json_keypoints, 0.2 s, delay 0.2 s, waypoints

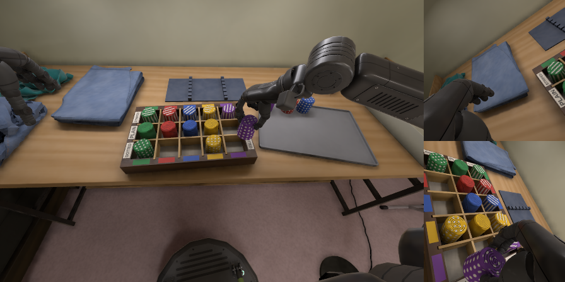R 452 -198 139, 0 -1 -100, 80 60 0, 33, tips 15 22 125, 24 69 126, 6 70 126, -10 40 65, -22 39 59. L 497 284 237, 0 0 -100, -100 0 0, 96, tips 15 12 123, 21 -106 124, 4 -106 125, -13 -107 122, -28 -104 102. Base. Head -11 43. Camera 155 -16 466, 59 -14 -79, -19 -98 3
{"right": {"points": [452.4, -196.7, 258.7, 431.3, -213.5, 138.8, 473.5, -181.6, 138.5], "thumb": [15.5, 21.8, 124.7], "index": [24.1, 69.5, 125.8], "middle": [6.4, 70.0, 125.9], "ring": [-9.7, 40.4, 64.7], "little": [-21.6, 38.9, 58.7]}, "left": {"points": [497.3, 284.1, 356.6, 439.0, 284.0, 236.8, 555.0, 284.1, 236.5], "thumb": [15.1, 12.0, 123.1], "index": [21.1, -105.7, 124.2], "middle": [4.0, -106.2, 125.3], "ring": [-12.5, -106.9, 121.5], "little": [-28.1, -104.4, 102.2]}, "base": [0.0, 0.0, 0.000], "head": [-0.197, 0.753]}

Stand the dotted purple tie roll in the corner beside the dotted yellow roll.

{"right": {"points": [446.5, -164.5, 247.9, 426.8, -181.1, 128.0, 466.1, -148.8, 127.9], "thumb": [15.5, 24.3, 124.3], "index": [24.0, 69.6, 125.6], "middle": [6.4, 69.3, 125.5], "ring": [-9.7, 40.5, 64.4], "little": [-21.2, 38.9, 57.8]}, "left": {"points": [496.7, 283.8, 357.0, 438.6, 283.6, 237.1, 554.6, 283.7, 237.0]}, "base": [0.1, 0.5, 0.000]}
